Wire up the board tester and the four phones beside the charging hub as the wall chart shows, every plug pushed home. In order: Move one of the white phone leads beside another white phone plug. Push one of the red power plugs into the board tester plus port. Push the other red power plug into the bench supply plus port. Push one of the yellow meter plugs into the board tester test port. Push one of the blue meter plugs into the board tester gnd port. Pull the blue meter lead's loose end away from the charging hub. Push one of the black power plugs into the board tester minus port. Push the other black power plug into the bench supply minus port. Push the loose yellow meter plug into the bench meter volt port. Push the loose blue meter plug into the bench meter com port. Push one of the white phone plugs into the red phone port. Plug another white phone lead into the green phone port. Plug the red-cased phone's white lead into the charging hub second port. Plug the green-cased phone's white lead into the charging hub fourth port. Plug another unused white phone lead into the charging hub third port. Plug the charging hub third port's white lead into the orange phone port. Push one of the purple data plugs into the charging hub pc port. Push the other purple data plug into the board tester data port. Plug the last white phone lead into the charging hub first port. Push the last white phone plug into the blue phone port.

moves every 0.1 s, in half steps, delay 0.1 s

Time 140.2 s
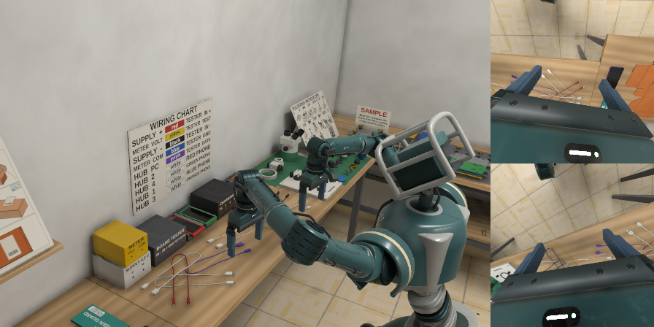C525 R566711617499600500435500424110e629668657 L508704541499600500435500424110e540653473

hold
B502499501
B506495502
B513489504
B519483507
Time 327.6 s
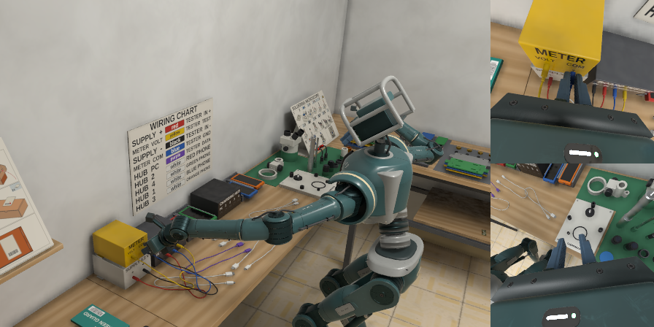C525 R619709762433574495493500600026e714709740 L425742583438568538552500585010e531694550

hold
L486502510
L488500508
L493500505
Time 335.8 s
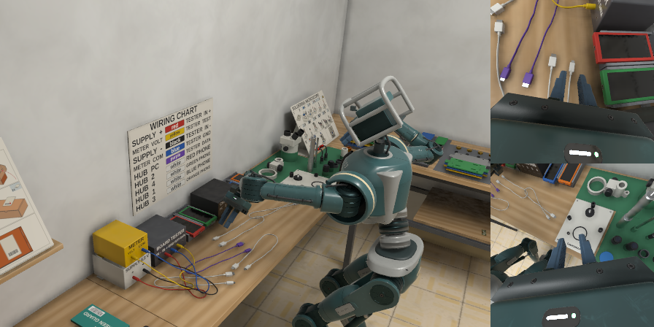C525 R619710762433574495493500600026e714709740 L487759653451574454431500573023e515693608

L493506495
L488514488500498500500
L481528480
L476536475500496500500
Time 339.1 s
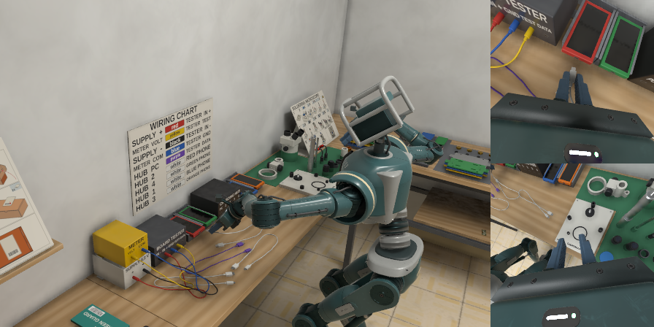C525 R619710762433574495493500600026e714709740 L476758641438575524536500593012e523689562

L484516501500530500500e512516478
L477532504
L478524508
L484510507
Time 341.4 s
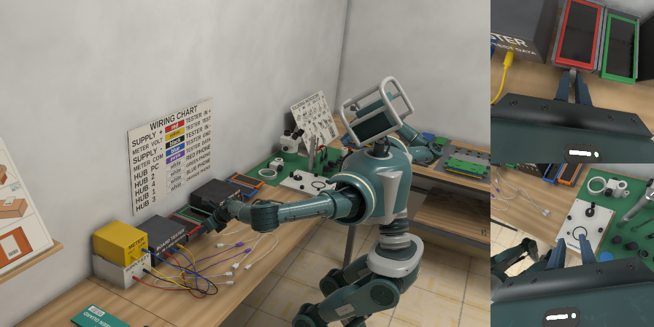C525 R619709762433574495493500600026e714709740 L465763646443574535552500585012e522693563

L493500505
hold
hold
L491502506
L486502508502500502500
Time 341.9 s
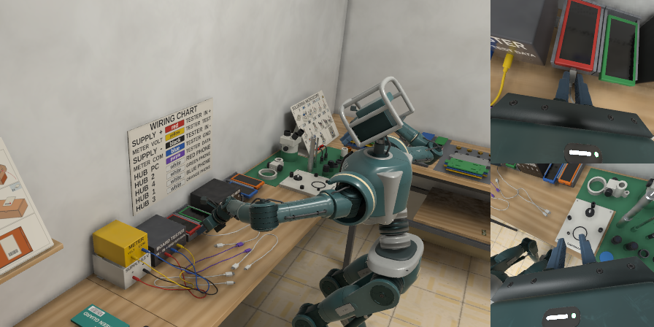C525 R619709762433574495493500600026e714709740 L464763647443575535552500585012e522692564

L484504509503500505500
L484504511
hold
L488504508502502502500
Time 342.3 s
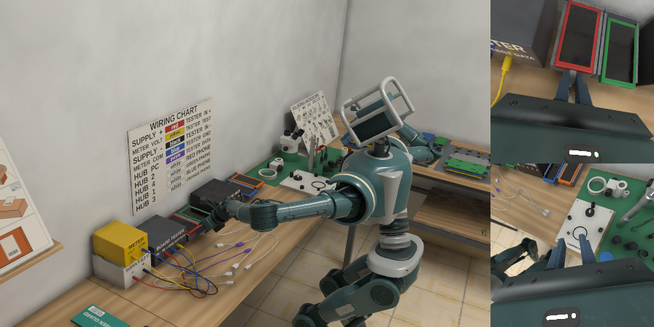C525 R619709762433574495493500600026e714709740 L463763647442574535552500586012e521693565

L493502505500502500500
L498500502
L500500502500500498500e500492502
hold
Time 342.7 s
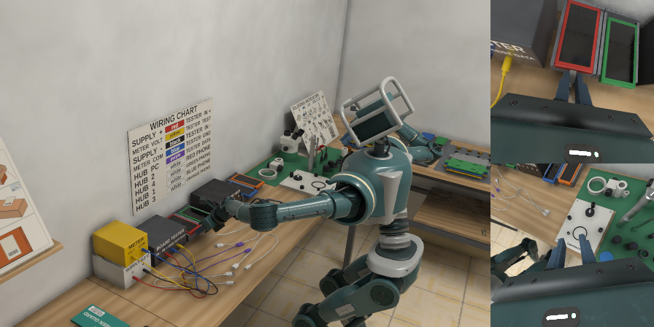C525 R619710762433574495493500600026e714709740 L463763647443574535552500585012e521693565

hold
hold
L498500502500502500510
L498500502500502500509
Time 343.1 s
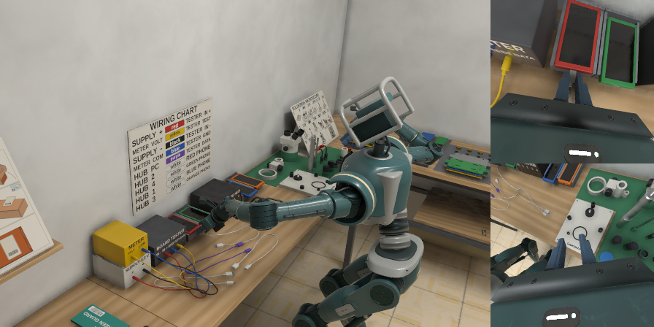C525 R619709762433574495493500600026e714709740 L463763647443575535552499585012e521692565

hold
hold
L502494498
L507482497
L516468491
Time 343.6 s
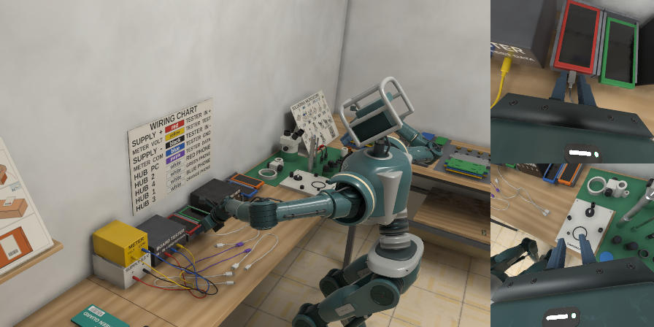C525 R619709762433574495493500600026e714709740 L463762647444575536553499585021e521692565

L528460483
L530460481
L525470484
L516482489
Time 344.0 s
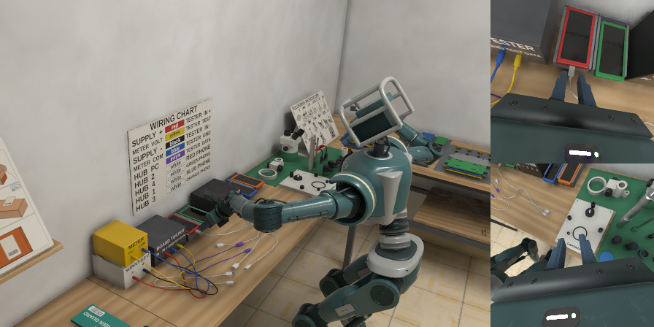C525 R619709762433574495493500600026e714709740 L468755644443574536553500585021e525690559

hold
hold
hold
hold
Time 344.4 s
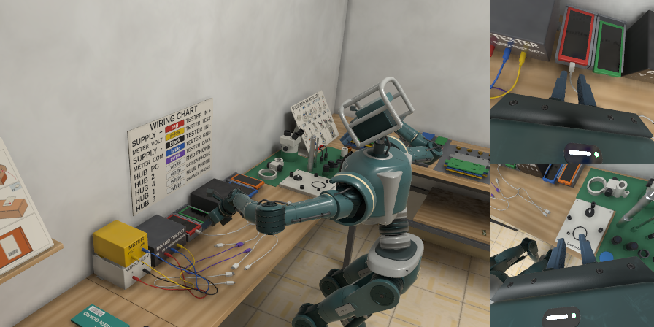C525 R619710762433574495493500600026e714709740 L470752643444574536553499585021e526690557

L508498510500506502500
L521498520500514502500
L540498538500528500500e497490506
L558498553500542498500
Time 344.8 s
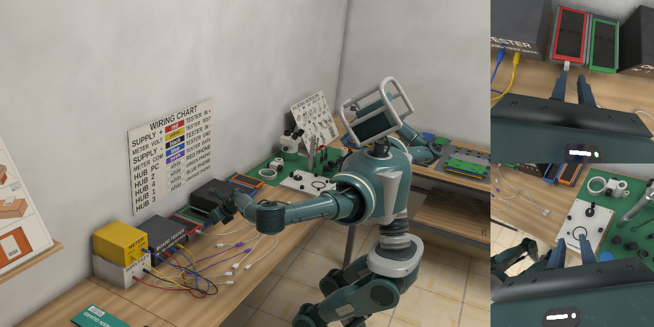C525 R619709762433574495493500600026e714709740 L473752646446574540559500581021e526690557

L572498564500552498500
L581500567500556500500
L585496572500558500500e487482526
L585496572500558498500e483476540
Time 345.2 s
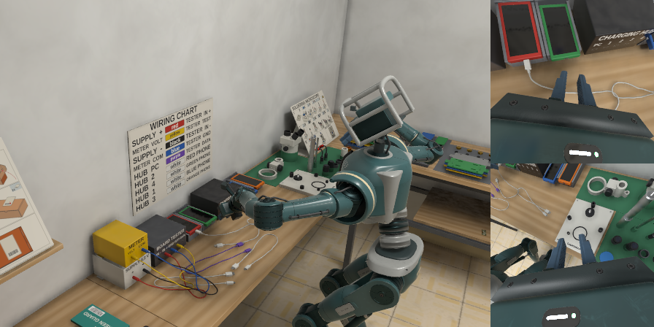C525 R619710762433574495493500600026e714709739 L489752660465574557585500552021e525688559

L583496570500558498500
L583496568500560500500
L585498568500560500500
L586498566500560498500
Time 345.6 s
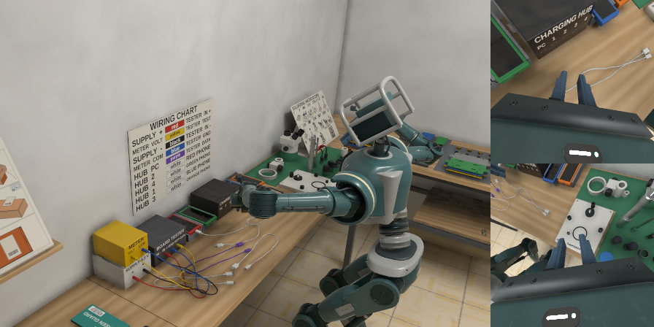C525 R619709762433574495493500600026e714709740 L507751676492575566599500511021e521684569

L586498564500560498500
L584496564502558500500
L584496564502558500500
L583498560500560498500
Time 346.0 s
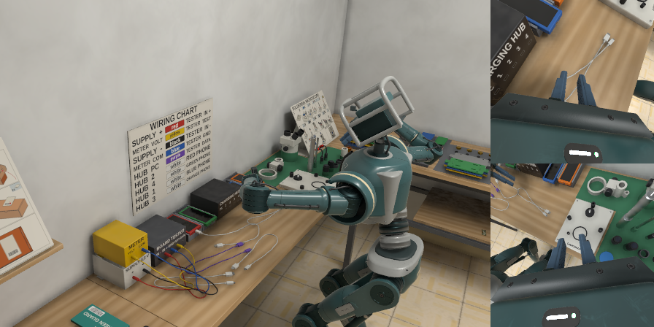C525 R619709762433574495493500600026e714709740 L525750690521574563595500468021e516687582

L578502555500560498500
L570506549502556500500e498526589
L565512548502546500500
L561516547500532500500
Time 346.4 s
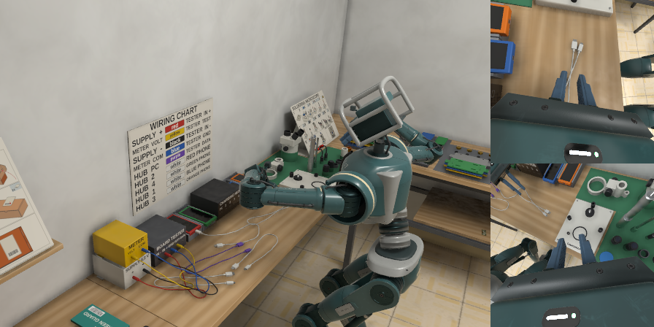C525 R619709762433574495493500600026e714709740 L541751702546574549573500431021e514694600

L553528542500516500500
L548534539
L534530528
L517520517
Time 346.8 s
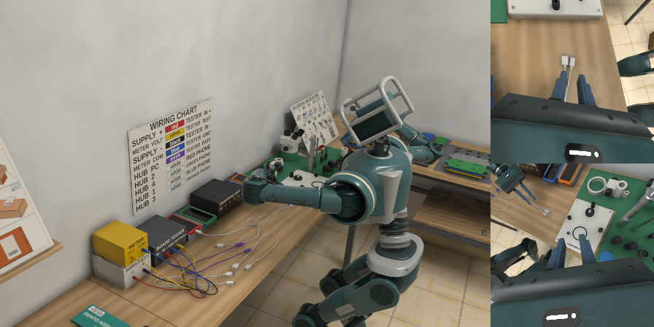C525 R619710762433574495493500600026e714709740 L552757712551574543565500424021e516699615

L507512507
L504506503
hold
hold
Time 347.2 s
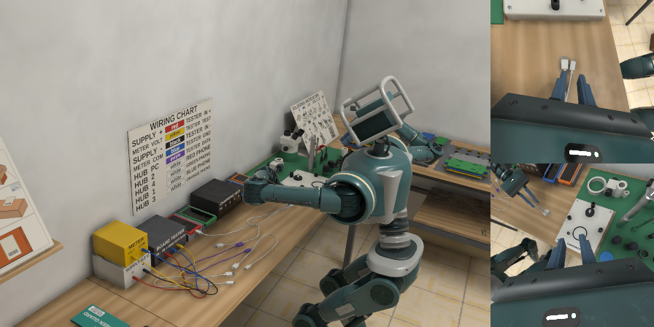C525 R619710762433574495493500600026e714709740 L554759713551574543565500424021e517700618

hold
L509502508
L521502518
L534504528
L540504536
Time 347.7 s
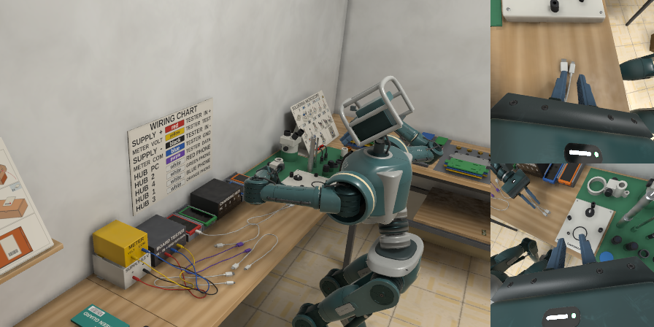C525 R619709762433574495493500600026e714709740 L556760715551574543565500424021e517701620

L544506538500498500500
L544508536
L535514529
L523524518
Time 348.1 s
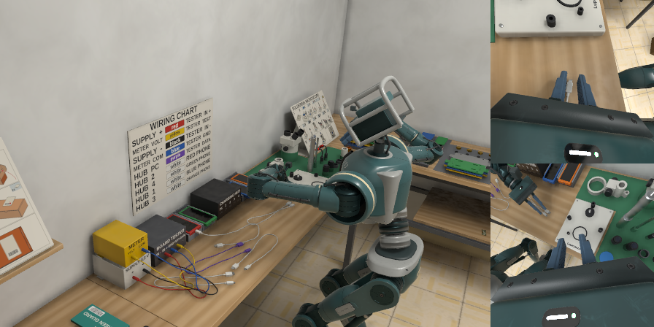C525 R619710762433574495493500600026e714709740 L565761723551574544566500425021e520701629

L510530510e509512516
L504532503
L497528495
L490522490
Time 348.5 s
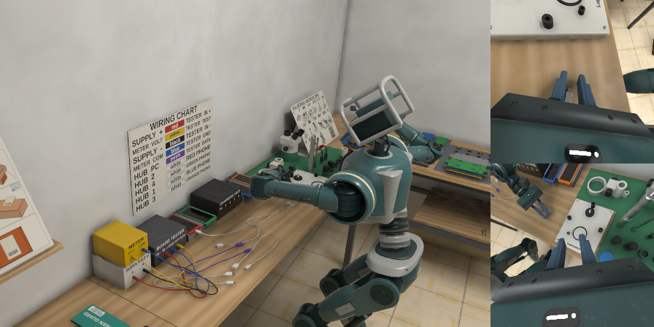C525 R619709762433574495493500600026e714708740 L568767726551574544566500425021e523704633

L482510487
L480504484
L479502482
L479504480
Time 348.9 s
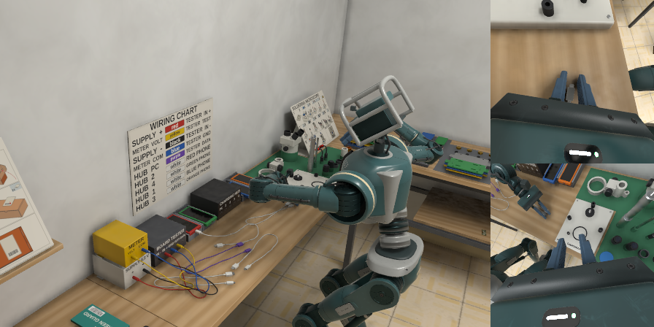C525 R619710762433574495493500600026e714708739 L565770723551574544566500425021e522706630

L479504482
L480504484
L486506489
hold
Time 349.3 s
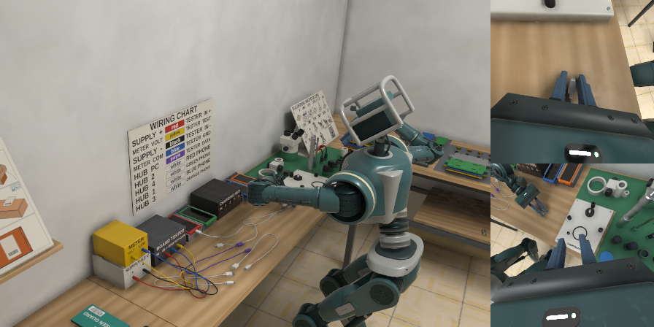C525 R619710762433574495493500600026e714708739 L562770720551574544565500424021e520706626

L494506497498498502479
hold
hold
hold
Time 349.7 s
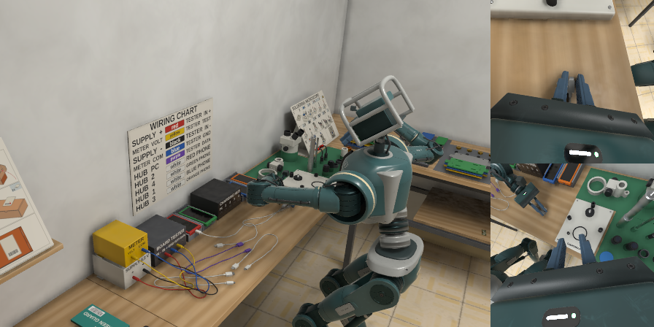C525 R619710762433574495493500600026e714708739 L561770720550574545566500425013e520706625

hold
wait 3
L506502499498502500500
L516500499498506500500
L531498495498514500500
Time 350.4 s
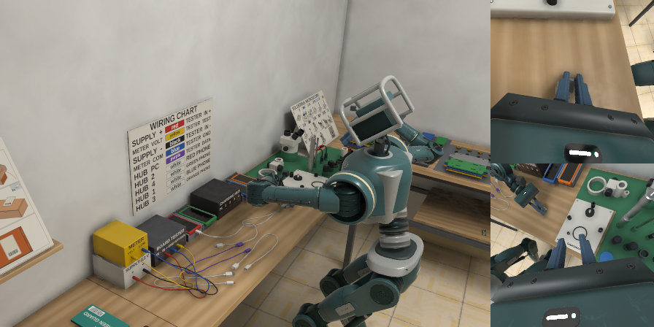C525 R619710762433574495493500600026e714709739 L561770719551574544566500424012e520706625

L536498492500520500500
L532500492500522500500
L525500494500518500510
L515500497500510500500
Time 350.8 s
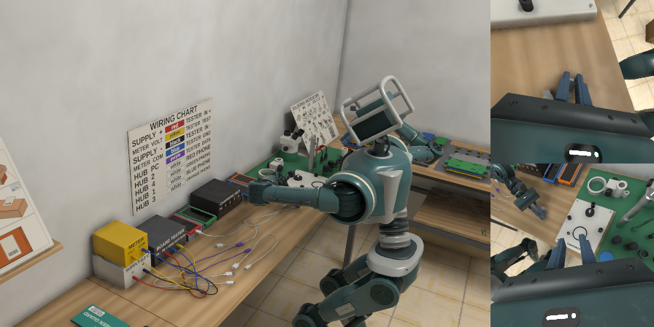C525 R619709762433574495493500600026e714709739 L568770718556575536554500416013e521707628

hold
hold
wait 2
L492500497
L485500491
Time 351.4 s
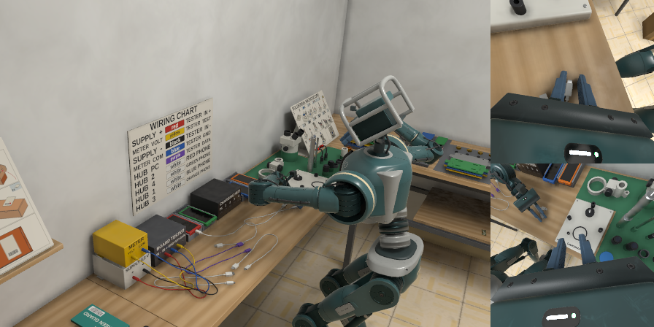C525 R619710762433574495493500600026e714708739 L569770718557575535552500415022e521708629

L480500488
L480500488
L483502491
L489504494
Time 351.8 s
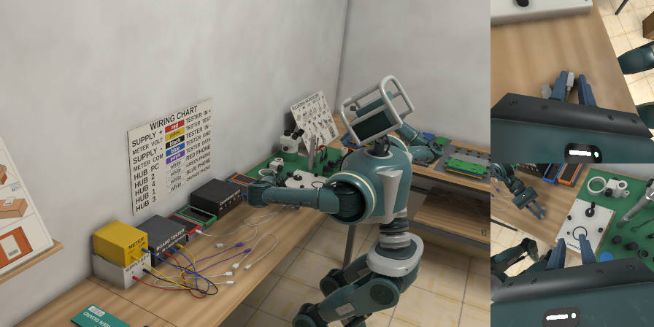C525 R619709762433574495493500600026e714708739 L565770715557575535552500415022e520708626

L492504497
hold
hold
L496504499500500500478
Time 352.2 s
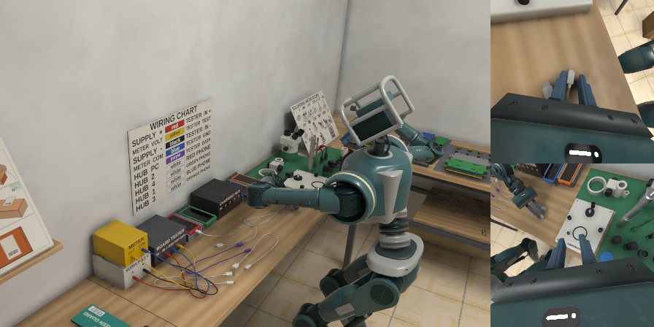C525 R619709762433574495493500600026e714708739 L564770715557574535552500414022e520708625

hold
hold
hold
L500504498
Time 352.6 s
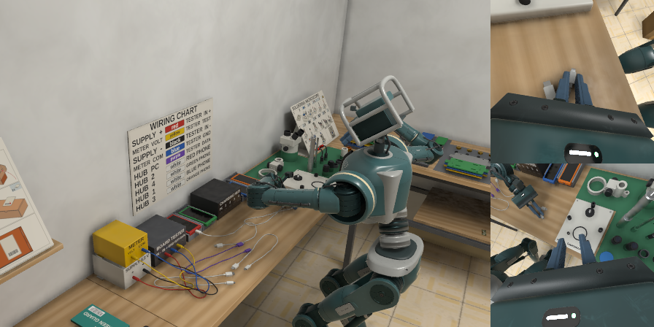C525 R619710762433574495493500600026e714708739 L564770715557574535552501415012e520709625

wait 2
L497492495
L491476492
L485452493
L479436490498496500500
